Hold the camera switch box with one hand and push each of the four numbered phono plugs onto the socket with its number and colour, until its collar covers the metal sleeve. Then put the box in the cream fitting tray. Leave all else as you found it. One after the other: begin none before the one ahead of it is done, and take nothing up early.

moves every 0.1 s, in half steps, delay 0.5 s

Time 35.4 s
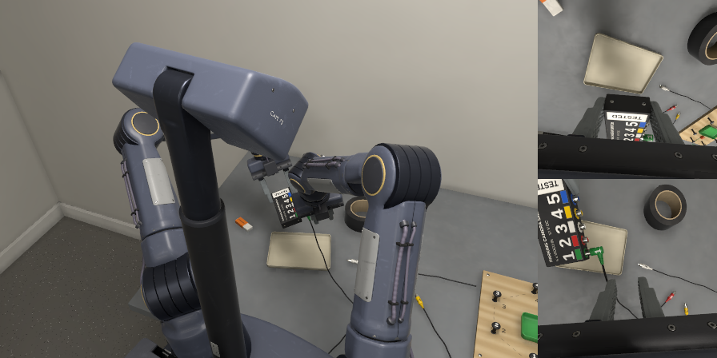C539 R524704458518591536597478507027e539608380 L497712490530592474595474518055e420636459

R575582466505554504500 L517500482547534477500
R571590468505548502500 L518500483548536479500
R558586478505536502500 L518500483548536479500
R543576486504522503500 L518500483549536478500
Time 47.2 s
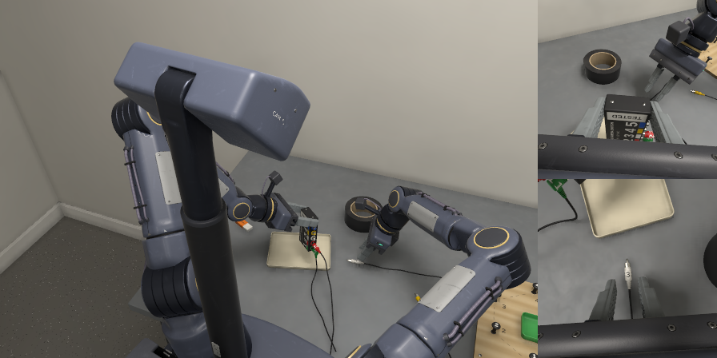C539 R549746466462592512531500595028e592665388 L514715473580552531541492409055e428618446

R492520502
R496510500
hold
hold
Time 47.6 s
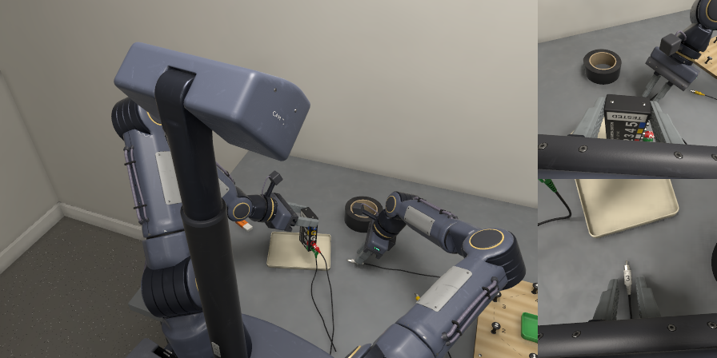C539 R547752467462592512531500595022e591667390 L514715473580552531541492409055e428618446

R501498497500500500478
hold
hold
hold
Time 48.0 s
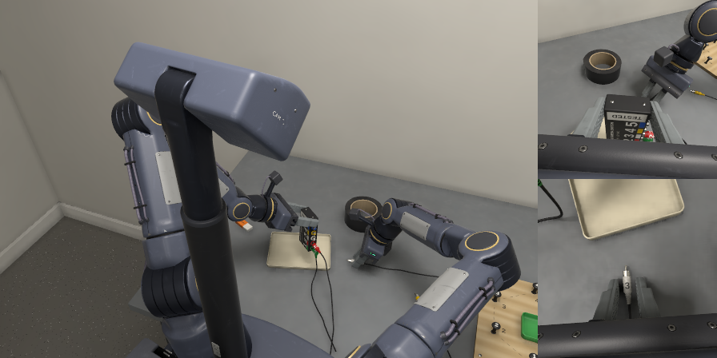C539 R546756468461591513532500595022e590670391 L514715473580552531541492409055e428618446

R499498498
hold
hold
R498478496
R496458493498504501500
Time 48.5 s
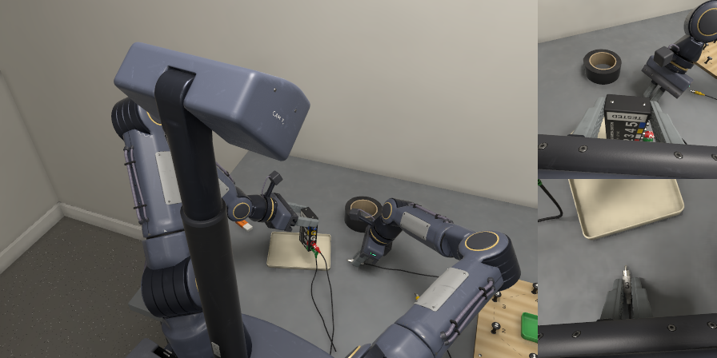C539 R546756468461591513532500595010e590670391 L514715473580552531541492409055e428618446

R487436484495518503500
R480424475489534506500e505438475
R470424466486550508500e500426470
R467436463482560510500e494424472
R461442462477560517500e493438474
R457450462471554527500e499464478
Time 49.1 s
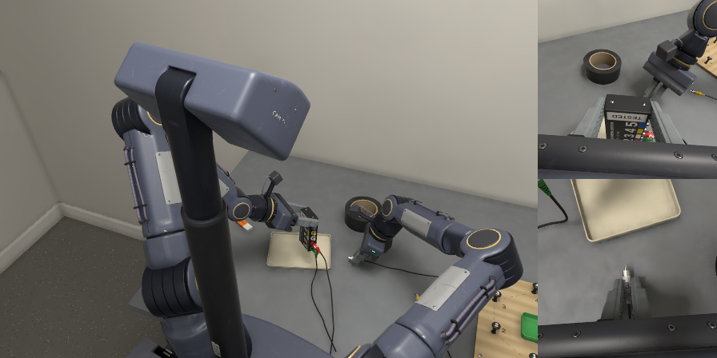C539 R545752467461591513533500594010e591667391 L514715473580552531541492409055e428618446

R450456463468548533500e504484482
R446460468468542533500e505494488
R439472480475532525500
R439486497484522516500
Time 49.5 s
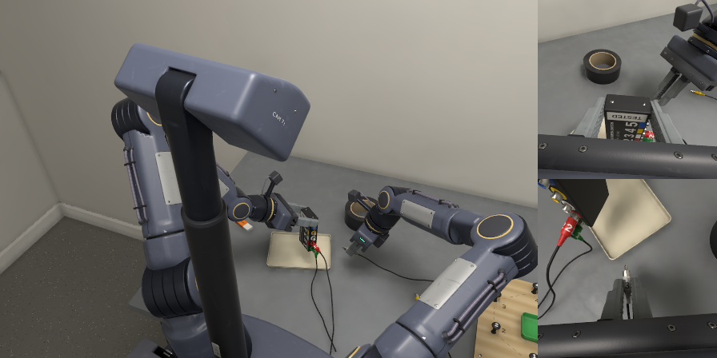C539 R540737461462591518563511577010e590651385 L514715473580552531541492409055e428618446

R450500509491510509500
R472508515497504504500
R488508511
hold
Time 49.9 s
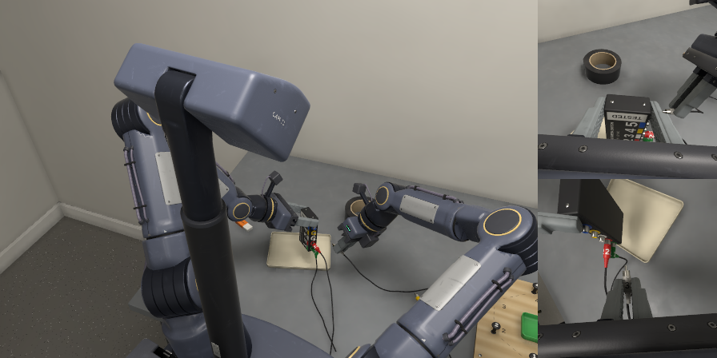C539 R531728454451586515580537548010e590645380 L514715473580552531541492409055e428618446

hold
hold
hold
R500498500
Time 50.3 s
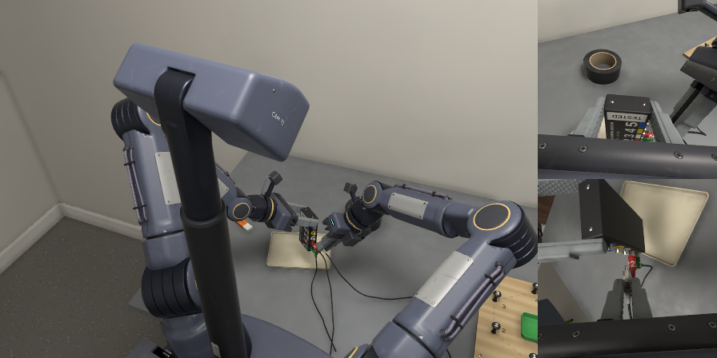C539 R519726455444582513581550532010e587646385 L514715473580552531541492409055e428618446

R500496504
R498498505
R497498504
R497500506
R495500507
R495500507
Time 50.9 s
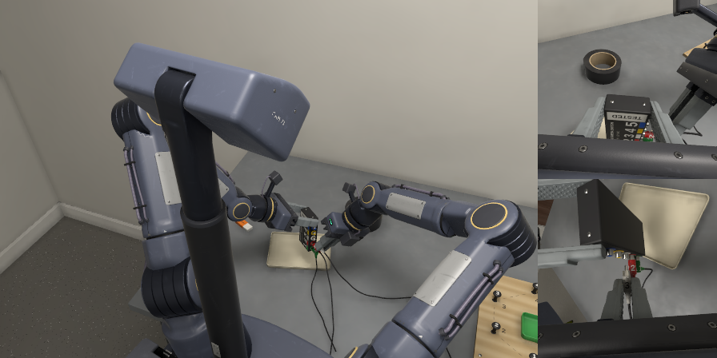C539 R519727456444582513581550532010e587646386 L514715473580552531541492409055e428618446

R495498507
R496498509503502501500 L502496492495502498500
R493498513505502502500 L503496489492504498500
R494500515505504502500 L507496483491506496500
